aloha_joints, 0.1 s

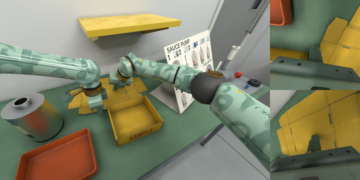R joints 97 3 -90 56 -111 65 -155, 665 73 17, 29 42 -86, 24 -90 -36, 0. L joints 126 25 -125 102 129 -76 13, 506 128 19, -1 0 -100, 96 28 -1, 0. Torso joints 230. Base. Camera 196 -6 411, 75 -5 -66, -7 -100 0
[2.201, 0.443, -2.174, 1.772, 2.259, -1.318, 0.220, 0.00, 1.695, 0.051, -1.574, 0.984, -1.946, 1.139, -2.703, 0.00, 0.230, 0.000, 0.000, 0.000]

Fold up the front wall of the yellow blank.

[2.183, 0.443, -2.173, 1.747, 2.248, -1.315, 0.203, 0.00, 1.681, 0.040, -1.580, 0.961, -1.941, 1.141, -2.717, 0.00, 0.229, 0.000, 0.000, 0.000]
